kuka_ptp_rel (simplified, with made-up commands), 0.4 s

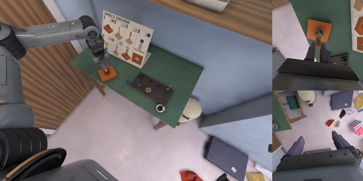R joints -26 130 18 106 -66 30 -53, 448 -437 333, 1 1 -100, 1 -100 -1, 94. L joints 99 65 -114 92 -74 0 -1, 478 462 154, 3 5 -100, 88 -47 0, 21. Torso joints 558. Base. Head 33 66. Camera 210 32 769, 34 22 -91, 54 -84 0

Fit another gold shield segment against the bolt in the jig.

L: PTP_REL {A1 -0.35, A2 -0.04, A3 -0.08, A4 -1.29, A5 0.64, A6 -0.19, A7 -1.14}
L: GRIP(15.8)
